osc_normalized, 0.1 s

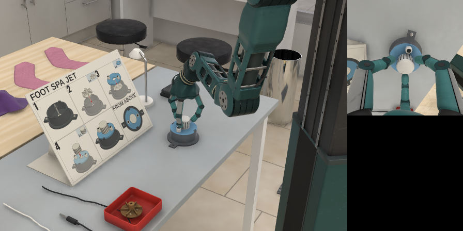R 183 -417 77, 1 0 -100, -56 83 -1, 51, tips 0 -34 153, 29 17 152, -29 17 152. Base. Camera 441 980 899, -14 -86 -50, -99 15 2

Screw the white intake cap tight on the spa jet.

[-0.002, 0.001, -0.001, 0.001, 0.000, 0.090, 0.30, 0.000, 0.000, 0.000, 0.000, 0.000, 0.000, 0.000, 0.000, 0.000, 0.000, 0.000, 0.000]
